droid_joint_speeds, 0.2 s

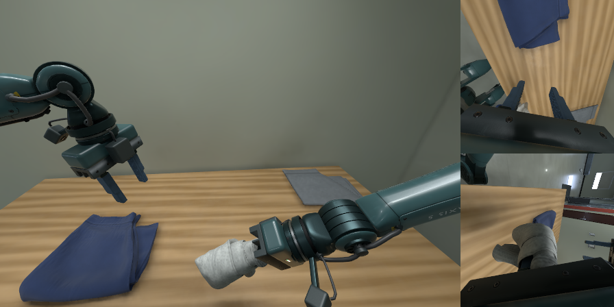R joints -53 134 39 140 -99 0 -99, 318 -25 1001, 12 83 -54, -23 56 80, 3. L joints 117 50 -95 107 -69 89 124, 434 180 1101, 10 -15 -98, 90 -41 15, 50. Torso joints 379. Base. Head -5 28. Camera 120 -7 1335, 88 -7 -46, -8 -100 0

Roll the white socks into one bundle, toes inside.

[-0.27, -0.16, 0.21, -0.01, -0.25, 0.20, 0.10, 1.00, -0.03, 0.02, -0.03, 0.05, -0.04, -0.05, 0.01, 0.54, -0.099, 0.000, 0.000, 0.00, 0.00, 0.00]
